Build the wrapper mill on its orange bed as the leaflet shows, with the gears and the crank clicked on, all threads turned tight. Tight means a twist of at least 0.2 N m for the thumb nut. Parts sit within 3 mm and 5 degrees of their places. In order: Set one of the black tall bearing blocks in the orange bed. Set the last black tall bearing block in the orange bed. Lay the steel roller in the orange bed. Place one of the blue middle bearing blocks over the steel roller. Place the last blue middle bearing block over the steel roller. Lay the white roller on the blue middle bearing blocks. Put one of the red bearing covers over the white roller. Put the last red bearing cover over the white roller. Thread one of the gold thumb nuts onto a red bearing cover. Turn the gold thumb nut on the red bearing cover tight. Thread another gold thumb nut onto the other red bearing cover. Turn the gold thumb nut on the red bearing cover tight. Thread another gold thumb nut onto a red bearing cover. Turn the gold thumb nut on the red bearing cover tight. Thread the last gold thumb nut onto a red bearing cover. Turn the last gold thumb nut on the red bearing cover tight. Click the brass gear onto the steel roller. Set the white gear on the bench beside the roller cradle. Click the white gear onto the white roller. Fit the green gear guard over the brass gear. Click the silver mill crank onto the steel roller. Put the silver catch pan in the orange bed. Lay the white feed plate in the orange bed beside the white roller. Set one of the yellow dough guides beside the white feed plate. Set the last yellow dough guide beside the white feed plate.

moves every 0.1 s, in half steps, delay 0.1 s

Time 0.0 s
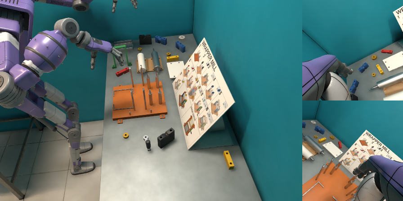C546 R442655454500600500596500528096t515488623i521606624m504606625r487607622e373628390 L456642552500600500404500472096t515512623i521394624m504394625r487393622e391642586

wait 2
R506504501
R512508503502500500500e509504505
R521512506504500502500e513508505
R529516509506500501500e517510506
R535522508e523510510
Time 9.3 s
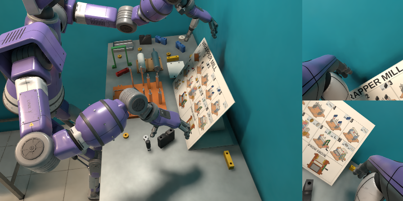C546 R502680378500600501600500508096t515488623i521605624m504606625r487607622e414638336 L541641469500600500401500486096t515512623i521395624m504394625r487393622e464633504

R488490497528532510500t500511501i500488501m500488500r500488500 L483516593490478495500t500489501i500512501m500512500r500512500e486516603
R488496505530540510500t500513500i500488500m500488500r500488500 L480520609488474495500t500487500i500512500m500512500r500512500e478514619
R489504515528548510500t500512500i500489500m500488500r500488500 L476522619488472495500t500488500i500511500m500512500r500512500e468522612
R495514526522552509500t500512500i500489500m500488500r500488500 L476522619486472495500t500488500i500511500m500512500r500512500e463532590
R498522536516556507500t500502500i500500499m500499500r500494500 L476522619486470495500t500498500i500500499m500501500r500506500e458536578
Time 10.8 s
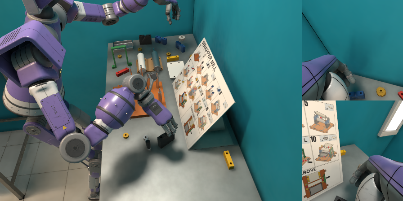C546 R502693399521597516562500421048t515515624i521579625m504579625r488580622e426665358 L516663552515597482439495421048t515484624i521421625m504421625r488420622e428652560

L435554589501466510500
L435556583503468510500
L434558581505468512500
L430560576507468512500
L430560572509468513500
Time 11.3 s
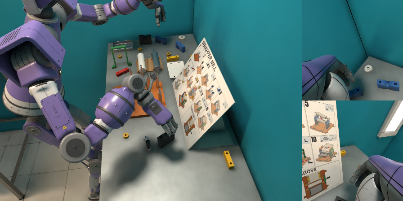C546 R502693399520597516562500421050t515514624i521579625m504579625r488580622e426665358 L500676573512599487463493407050t515485624i521421625m504421625r488420622e415655565

L430562570511468515500e453500517
L434560565511470515500
L443552555511476513500
L460536540508482508500
L479518521504490506500
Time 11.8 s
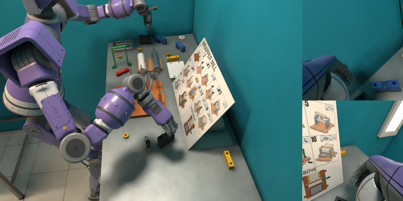C546 R502693399520597516562500422050t515514624i521579625m504579625r488580622e426665358 L481692592502600499491499400050t515485624i521421625m504421625r488420622e403656569

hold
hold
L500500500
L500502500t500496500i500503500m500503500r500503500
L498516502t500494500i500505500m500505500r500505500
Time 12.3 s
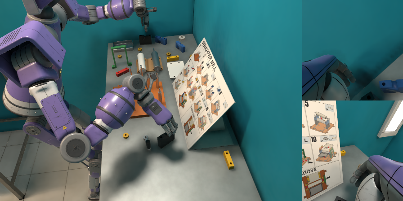C546 R502693399520597516562500422050t515514624i521579625m504579625r488580622e426665358 L480693593500600500494500400049t515485624i521421625m504421625r488420622e403656569

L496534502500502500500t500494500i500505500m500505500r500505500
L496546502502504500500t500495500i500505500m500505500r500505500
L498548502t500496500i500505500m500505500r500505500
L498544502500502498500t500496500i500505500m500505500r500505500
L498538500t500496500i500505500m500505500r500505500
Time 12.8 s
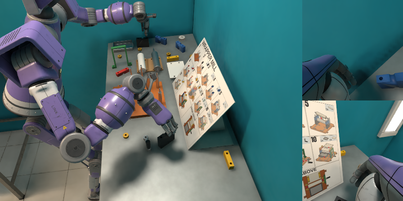C546 R502693399520597516562500422050t515514624i521579625m504579625r488580622e426665358 L479704594500600500492500400032t515477625i521430625m504430625r488429622e401659567

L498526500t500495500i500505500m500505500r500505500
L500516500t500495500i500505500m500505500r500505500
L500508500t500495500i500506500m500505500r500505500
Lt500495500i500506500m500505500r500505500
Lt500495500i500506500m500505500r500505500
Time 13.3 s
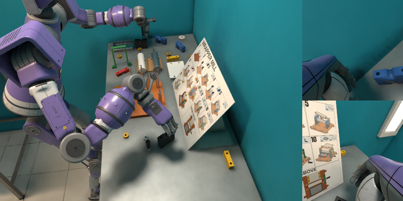C546 R502693399520597516562500422050t515514624i521579625m504579625r488580622e426665358 L479708594500600500492500400018t515470625i521437626m504437625r488436622e400660566

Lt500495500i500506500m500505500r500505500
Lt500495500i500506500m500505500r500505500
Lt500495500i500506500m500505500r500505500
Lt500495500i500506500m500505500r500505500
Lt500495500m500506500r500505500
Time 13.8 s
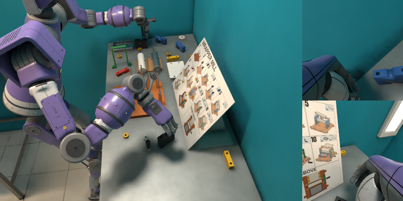C546 R502693399520597516562500422050t515514624i521579625m504579625r488580622e426665358 L479708594501600500492500400002t515463625i521446626m504445626r488444622e400660566

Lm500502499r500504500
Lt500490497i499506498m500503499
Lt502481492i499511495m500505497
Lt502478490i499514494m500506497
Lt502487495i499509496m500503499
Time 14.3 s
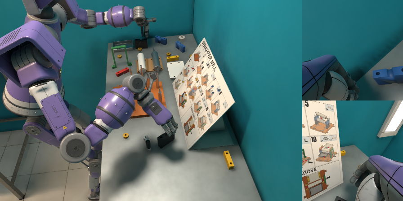C546 R502693399520597516562500422050t515514624i521579625m504579625r488580622e426665358 L479708594501600500492500400000t514456624i521449626m504450624r488449622e400660566

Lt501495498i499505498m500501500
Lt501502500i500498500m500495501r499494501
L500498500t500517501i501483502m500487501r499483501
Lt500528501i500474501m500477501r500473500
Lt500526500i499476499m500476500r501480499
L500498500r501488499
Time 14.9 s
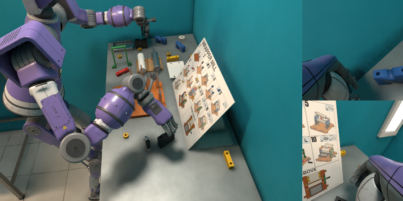C546 R502693399520597516562500422050t515514624i521579625m504579625r488580622e426665358 L479708594501600500492500400021t515471625i522433627m504437626r487432623e400660566

L500496500
L500482500i500499500
L500462500t500500501
L500430500e505472518
L500406500e509462523
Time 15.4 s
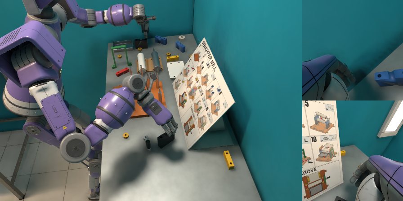C546 R502693399520597516562500422050t515514624i521579625m504579625r488580622e426665358 L479704594501600500492500400050t515486624i521420626m504421625r488421622e400659567

L498398496
L495414490
L485466473500498502500
L474524455500494502500
L471552450
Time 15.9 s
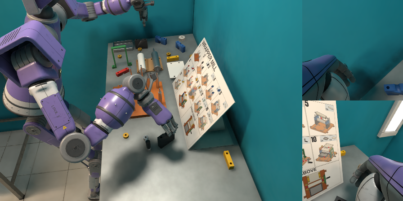C546 R502693399520597516562500422050t515514624i521579625m504579625r488580622e426665358 L477685590500600500493500400050t515485625i521421626m504421625r488421622e400654571

L476548459498496502500
L485530475
L495514490
L500502500500500500500
hold
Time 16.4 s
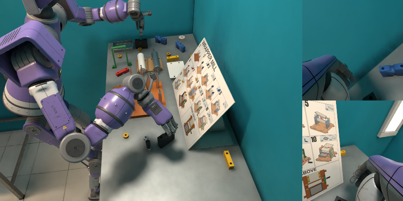C546 R502693399520597516562500422050t515514624i521579625m504579625r488580622e426665358 L472693583500600500495500400050t515485625i521421626m504421625r488421622e397657569

L500502500t500498500i500503500m500502500r500502500
L500516500t500495500i500505500m500505500r500505500
L500532500i500506500r500505500
L500544500t500495500i500506500m500505500r500505500
L500548498t500495500i500507500m500505500r500506500e492510494
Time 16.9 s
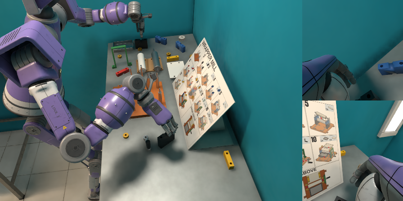C546 R502693399520597516562500422050t515514624i521579625m504579625r488580622e426665358 L472699583499600500495500400039t515481625i521427626m504426625r488426622e397659568

L500546498t500495500i500507500m500505500r500506500
L500540500502502498500t500495499i500507499m500505500r500506500
L500528500t500494499i500507499m500505500r500506500
L500516500500500500500t500495500i500506500m500505500r500506500
L500508500m500505500r500506500
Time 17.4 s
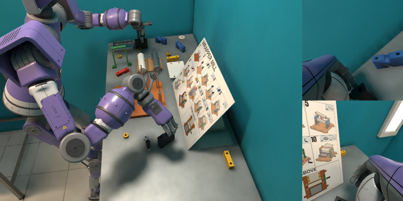C546 R502693399520597516562500422050t515514624i521579625m504579625r488580622e426665358 L472707583500600500494500400023t515473624i521437625m504433625r488435622e395661566

Lt500497500i500505500m500505500r500506500
Lt500500499i500500499m500505500r500506500
Li500499500m500505500r500501499
Lt500499500i500499500m500505500
Lt500499500m501500500r500501499
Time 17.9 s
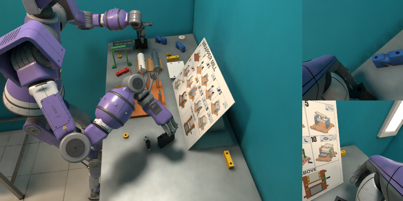C546 R502693399520597516562500422050t515514624i521579625m504579625r488580622e426665358 L472708583500600500495500400019t515473624i521439625m504441626r488441622e396662566

Lt501487497i500507498m501503498r500501500
Lt502475492i499513495m500506497r500502499
Lt503467486i499518492m500510495r500504499
Lt503469487
Lt503469487i499519492m501511495
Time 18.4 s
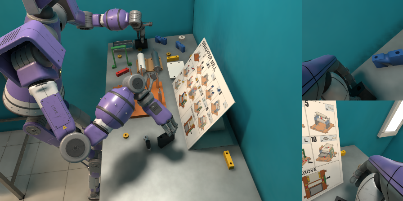C546 R502693399520597516562500422050t515514624i521579625m504579625r488580622e426665358 L472708583500600500495500400014t516469624i521440625m504441625r487442621e396662566

Lr501504499
L500498500t502469487
L500480500
L500458500500504500500
L502430500500514498500
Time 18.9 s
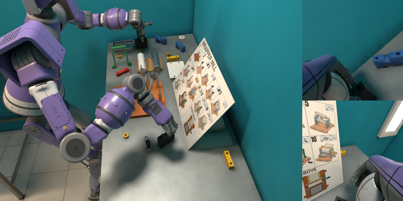C546 R502693399520597516562500422050t515514624i521579625m504579625r488580622e426665358 L472705583500600500495500400014t516470624i521440625m504441625r488443621e396661566

L500408500500526500500
L498392500500538500500
L498386498500548500500e470424544
L499400488500554500500
L499414478500558500500
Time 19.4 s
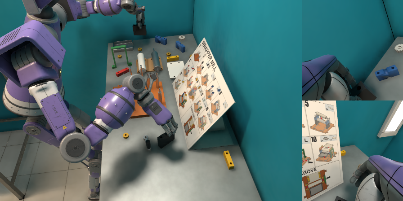C546 R502693399520597516562500422050t515514624i521579625m504579625r488580622e426665358 L472678582501600501460501409014t516470624i521440625m504442625r488443621e389645576

L498444464498558500500
L497466452500560500500
L495484442500560500500
L495494436500562500500
L496500434500560500500t500469487r500504498
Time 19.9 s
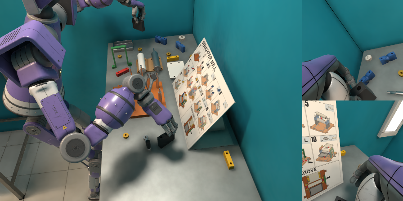C546 R502693399520597516562500422050t515514624i521579625m504579625r488580622e426665358 L471670570501600500421501438014t516470624i521440625m504442625r488443621e383642577

L496500434498560500500
L496500434498562500500
L496500434500562500500
L494500434500560500500
L494500432500562500500
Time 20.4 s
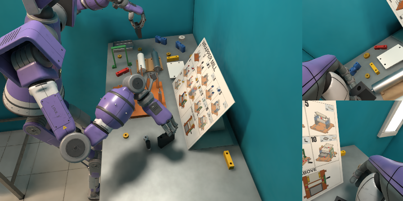C546 R502693399520597516562500422050t515514624i521579625m504579625r488580622e426665358 L470670553501600500401501489014t516470624i521440625m504442625r488443621e378645576

L496500432498564500500
L496500432498562500500
L496498432500562500500
L496500432500562500500
L496500434498562500500
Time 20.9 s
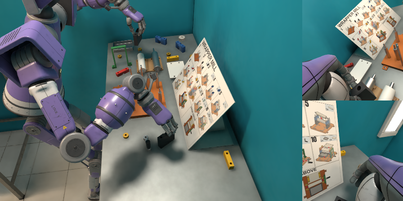C546 R502693399520597516562500422050t515514624i521579625m504579625r488580622e426665358 L469670535501600500410501544014t516470624i521440625m504442625r488443621e381640578

L496500434498562500500e543464512
L496498434500560500500e556510497
L496496430500560500500e569552480
L496490420498560500500e582568468
L495486410500558500500
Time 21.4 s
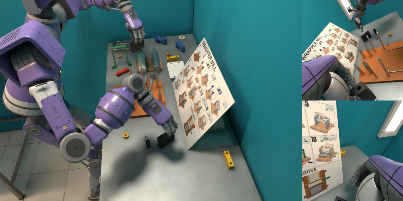C546 R502693399520597516562500421050t515514624i521579625m504579625r488580622e426665358 L467669517501600499447502585014t516470624i521440625m504442625r488443621e394639578

L494480397500556500500
L492474393500554498500
L492478397500548500500t499469487i499518493
L495488412500540500500
L497506440498528500500
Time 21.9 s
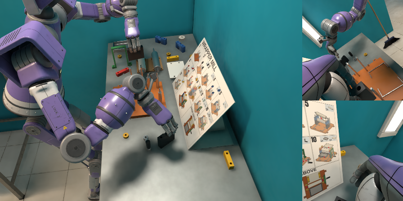C546 R502693399520597516562500421050t515514624i521579625m504579625r488580622e426665358 L465664489500600499495501600014t515470624i520440625m504442625r487443621e425653561

L498524470498514500500
L498522492
L498510498500500500500
hold
hold
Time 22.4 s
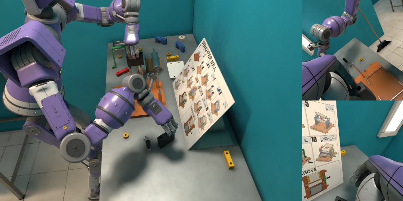C546 R502693399520597516562500422050t515514624i521579625m504579625r488580622e426665358 L465668485500600498502502600014t515470624i520440625m504442625r487443621e427655559

hold
L498500502500502500500
L496504502502504500500
hold
L500502500502502500500
L500504500
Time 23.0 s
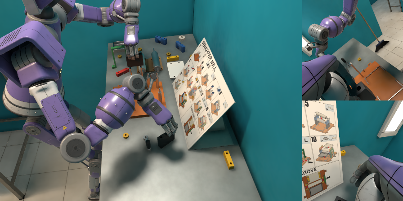C546 R502693399520597516562500422050t515514624i521579625m504579625r488580622e426665358 L464668485500600499504501600014t515470624i520440625m504442625r487443621e427655558

L500506500
L500506500
L500506500
L500508500
L500510500
